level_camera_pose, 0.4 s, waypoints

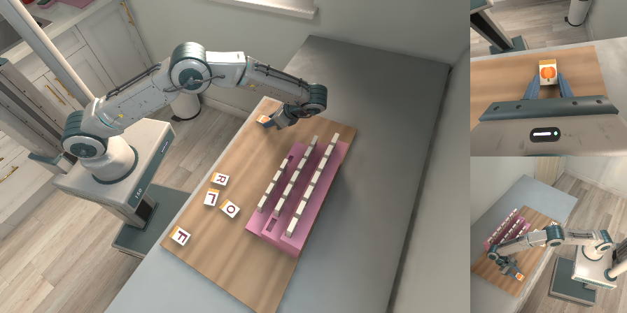R 49 688 606, -54 76 36, 56 1 83, 35. Base. Camera 718, -9 83 55, 99 11 0
R512672402446576536556501583035 B500500500

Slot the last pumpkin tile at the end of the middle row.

R510640388474593527562495578026
